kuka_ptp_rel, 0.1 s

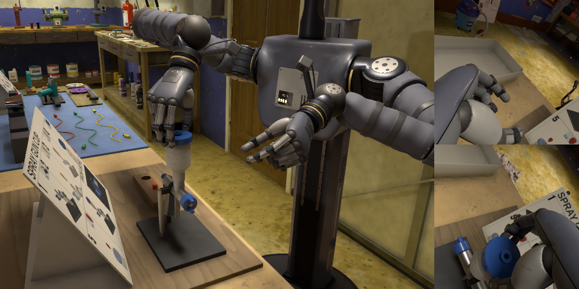R joints 114 24 -99 95 80 -70 62, 578 -23 1047, -1 0 -100, 98 22 -1, 52, tips 14 12 124, 24 80 125, 6 79 125, -10 41 58, -21 40 52. L joints 60 53 -57 136 18 -79 141, 551 141 1043, 64 -64 -43, -71 -71 0, 23, tips 16 -20 125, 15 -74 126, 6 -43 74, -10 -40 66, -22 -39 59. Torso joints 615. Base. Camera 1115 513 1311, -73 -59 -35, -63 78 1

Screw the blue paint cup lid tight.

R: PTP_REL {A1 0.67, A2 -3.64, A3 -0.94, A4 -2.43, A5 0.36, A6 -5.96, A7 10.03}
R: GRIP(37.2)
R: SET_thumb({thumb_x 0.6, thumb_y 0.8, thumb_z -1.0})
L: PTP_REL {A1 -0.01, A2 -0.01, A3 -0.01, A4 -0.05, A5 -0.01, A6 0.04, A7 -0.01}
L: GRIP(23.2)
